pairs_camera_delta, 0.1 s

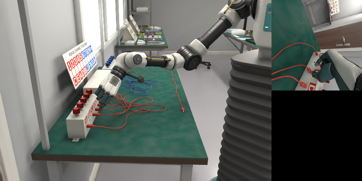R -146 65 1046, -55 77 33, -6 35 -93, 8, tips 15 31 124, 16 63 125, 6 44 75, -10 40 66, -21 39 59. Base. Camera 507, -1 -94 -35

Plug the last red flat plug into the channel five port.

position x=+0 y=-5 z=-2 rotation rx=-0.1 ry=+0.0 rz=-0.1 grip=+1 thumb thumb_x=+1 thumb_y=+0 thumb_z=+0 index index_x=+0 index_y=+0 index_z=+0 middle middle_x=+0 middle_y=+1 middle_z=+0 ring ring_x=+0 ring_y=+0 ring_z=+0 little little_x=+0 little_y=+0 little_z=+0 | base forward=+0 left=+0 turn_left=+0.0
